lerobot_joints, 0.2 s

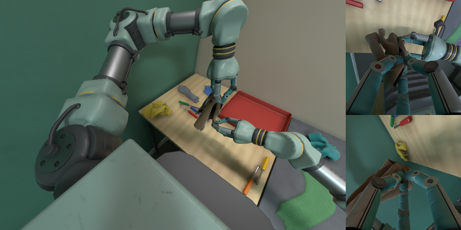R joints 62 32 -76 112 -106 40 31, 442 90 155, 6 90 -43, -88 -16 -45, 2, tips 0 -6 148, 9 6 148, -9 6 148. L joints 107 40 -88 108 -98 101 -15, 448 119 294, -2 -27 -96, 59 -78 21, 1, tips 0 9 148, 8 -4 148, -7 -5 148. Torso joints 360. Base. Camera 85 49 590, 49 41 -77, 64 -77 0
{"right_j1.pos": 61.6, "right_j2.pos": 32.0, "right_j3.pos": -76.0, "right_j4.pos": 112.3, "right_j5.pos": -106.3, "right_j6.pos": 39.5, "right_j7.pos": 31.0, "right_grip.pos": 2, "right_thumb_x.pos": 0.0, "right_thumb_y.pos": -6.0, "right_thumb_z.pos": 148.1, "right_index_x.pos": 8.6, "right_index_y.pos": 6.3, "right_index_z.pos": 148.1, "right_middle_x.pos": -9.1, "right_middle_y.pos": 6.2, "right_middle_z.pos": 147.8, "left_j1.pos": 107.5, "left_j2.pos": 40.2, "left_j3.pos": -88.0, "left_j4.pos": 108.4, "left_j5.pos": -98.0, "left_j6.pos": 100.8, "left_j7.pos": -15.0, "left_grip.pos": 1, "left_thumb_x.pos": 0.0, "left_thumb_y.pos": 8.7, "left_thumb_z.pos": 147.5, "left_index_x.pos": 7.6, "left_index_y.pos": -4.1, "left_index_z.pos": 148.1, "left_middle_x.pos": -6.7, "left_middle_y.pos": -5.5, "left_middle_z.pos": 148.3, "t1.pos": 360.5, "forward.pos": 0.0, "left.pos": 0.0, "turn_left.pos": 0.0}

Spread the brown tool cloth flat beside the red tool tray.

{"right_j1.pos": 64.9, "right_j2.pos": 34.5, "right_j3.pos": -76.2, "right_j4.pos": 114.7, "right_j5.pos": -105.8, "right_j6.pos": 43.0, "right_j7.pos": 31.1, "right_grip.pos": 0, "right_thumb_x.pos": 0.0, "right_thumb_y.pos": 8.1, "right_thumb_z.pos": 140.3, "right_index_x.pos": -7.7, "right_index_y.pos": -4.9, "right_index_z.pos": 138.2, "right_middle_x.pos": 5.6, "right_middle_y.pos": -3.2, "right_middle_z.pos": 138.1, "left_j1.pos": 105.0, "left_j2.pos": 42.8, "left_j3.pos": -86.7, "left_j4.pos": 109.2, "left_j5.pos": -97.0, "left_j6.pos": 98.3, "left_j7.pos": -15.8, "left_grip.pos": 20, "left_thumb_x.pos": 0.0, "left_thumb_y.pos": -15.4, "left_thumb_z.pos": 132.1, "left_index_x.pos": -21.5, "left_index_y.pos": 12.7, "left_index_z.pos": 123.8, "left_middle_x.pos": 22.9, "left_middle_y.pos": 13.4, "left_middle_z.pos": 122.9, "t1.pos": 360.5, "forward.pos": 0.1, "left.pos": 0.1, "turn_left.pos": 0.0}
